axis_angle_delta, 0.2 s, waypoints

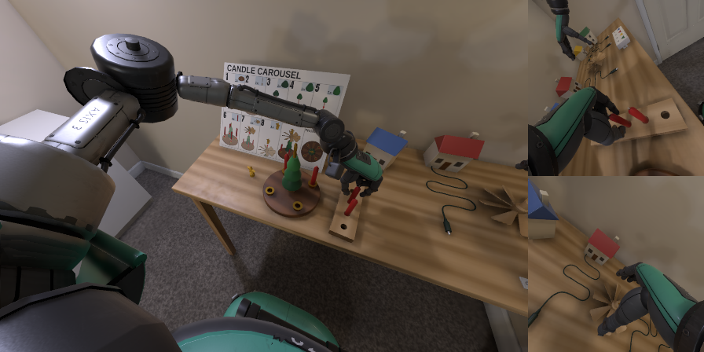R 583 -419 132, 0 -1 -100, 100 0 0, 96, tips 15 -12 123, 21 106 124, 4 107 125, -13 107 122, -28 104 102. L 475 -70 68, 1 -5 -100, -17 98 -6, 13, tips 15 -27 124, 15 -66 126, 7 -43 74, -10 -40 66, -21 -39 59. Base. Head 23 42. Camera 138 32 473, 58 29 -76, 38 -92 -6

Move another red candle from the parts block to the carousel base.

right position: 0.0 0.0 0.0; thumb: 0.0 0.0 0.0; index: 0.0 0.0 0.0; middle: 0.0 0.0 0.0; ring: 0.0 0.0 0.0
left position: 0.0 0.0 0.1; gripper: 1.2; thumb: 0.0 -0.1 0.0; index: 0.0 0.1 0.0; middle: 0.0 0.0 -0.1; ring: 0.0 0.0 -0.1; little: 0.1 0.0 -0.1
base: 0.0 0.0 0.0
